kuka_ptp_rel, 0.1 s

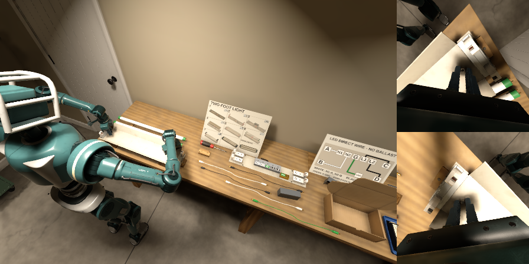R joints 34 66 -49 106 -112 85 160, 397 -358 55, -1 -1 -100, -80 60 1, 14. L joints 86 39 -112 110 -102 68 -159, 394 150 56, -1 0 -100, 80 60 -1, 14. Torso joints 492. Base. Camera -146 -749 1050, 61 24 -76, 38 -92 1

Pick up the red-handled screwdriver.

R: PTP_REL {A1 1.03, A2 0.31, A3 0.66, A4 0.71, A5 0.96, A6 1.56, A7 0.21}
L: PTP_REL {A1 1.19, A2 0.69, A3 0.73, A4 0.83, A5 1.27, A6 1.10, A7 0.15}
